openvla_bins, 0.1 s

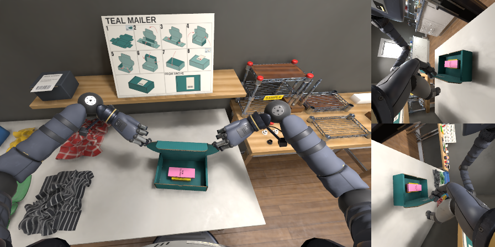R 141 72 595, -43 25 87, -73 47 -49, 34, tips 15 22 124, 24 71 126, 6 71 126, -10 40 65, -21 39 59. L -169 57 607, 46 29 84, -64 -54 54, 35, tips 14 -22 125, 23 -71 125, 6 -72 126, -10 -40 66, -21 -39 59. Base. Head 0 50. Camera 736, 0 -63 -77

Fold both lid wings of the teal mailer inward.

128 128 128 128 128 128 91 128 128 128 128 128 128 128 128 128 128 128 128 128 128 128 128 128 128 128 128 128 91 128 128 128 128 128 128 128 128 128 128 128 128 128 128 128 128 128 128 128 128
